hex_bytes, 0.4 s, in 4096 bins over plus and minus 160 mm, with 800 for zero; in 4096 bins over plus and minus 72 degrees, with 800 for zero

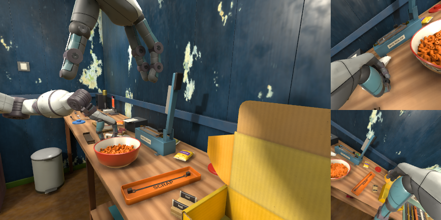R -92 -14 304, 0 100 0, 81 0 59, 119, tips 21 -14 152, 30 130 154, 6 130 155. L -301 324 833, 1 100 -1, -81 0 -59, 13, tips 22 -42 152, 34 -75 154, 9 -74 154. Base. Camera 345, 0 18 98, 100 -2 0

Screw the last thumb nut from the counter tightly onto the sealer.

800800800800800800000800800800800800800800800800801800774800800800FF88008008007FA80F7FC80380C7FE800800800
